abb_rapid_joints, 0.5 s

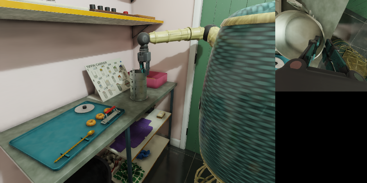R joints 134 73 50 118 -80 -88 -46, 600 -435 208, -2 -4 -100, -100 5 2, 20. Torso joints 610. Base. Camera 193 504 471, 42 -83 -37, -90 -44 -3
MoveAbsJ [133.6,72.7,49.6,118.1,-79.8,-88.5,-46.3], vmax, fine, tool0;
g_MoveTo 20.0;
Set_torso [609.5];
Set_base [0.0,0.0,0.0];

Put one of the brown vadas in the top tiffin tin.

MoveAbsJ [135.6,71.3,52.0,118.3,-76.5,-91.3,-44.3], vmax, fine, tool0;
g_MoveTo 55.5;
